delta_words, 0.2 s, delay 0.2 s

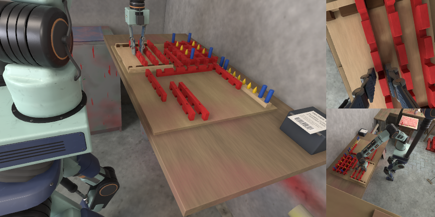R -88 361 942, 3 100 0, 93 -2 37, 24. Base. Camera 1273, 6 59 80, 100 -10 0

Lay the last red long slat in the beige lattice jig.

R right 2 up 35 near 1 tipaway 0 B500500500
